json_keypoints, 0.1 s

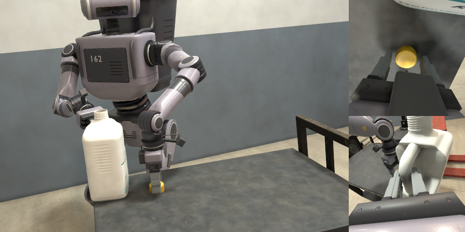R 507 231 180, 41 86 -30, 90 -43 0, 24. L 529 418 23, -1 1 -100, -90 -44 0, 66. Camera 1406 915 536, -87 -41 -28, -41 91 -7
{"right": {"points": [458.8, 127.7, 216.3, 487.6, 240.5, 179.8, 527.4, 221.7, 179.8]}, "left": {"points": [529.6, 416.9, 142.8, 490.2, 399.2, 22.9, 567.2, 436.4, 22.7]}}

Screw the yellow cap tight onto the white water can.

{"right": {"points": [458.7, 127.8, 216.6, 498.1, 235.6, 180.0, 516.2, 227.1, 179.9]}, "left": {"points": [529.6, 416.8, 137.1, 490.7, 399.1, 17.1, 567.7, 436.3, 17.1]}}
